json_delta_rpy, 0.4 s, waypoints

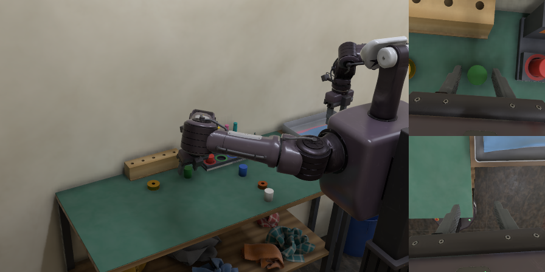R 469 -249 192, 0 0 -100, 12 -99 0, 60. L 610 314 34, 42 1 -91, 5 -100 1, 54. Base. Camera -765 1017 1038, 76 -43 -49, -47 -88 4

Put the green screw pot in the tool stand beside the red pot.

{"right": {"position": {"x": 0.1, "y": 0.1, "z": -0.1}}, "left": {"position": {"x": 0.0, "y": -0.5, "z": -0.1}, "rotation": {"roll": 0.1, "pitch": 0.0, "yaw": 0.0}, "grip": 0.44}}
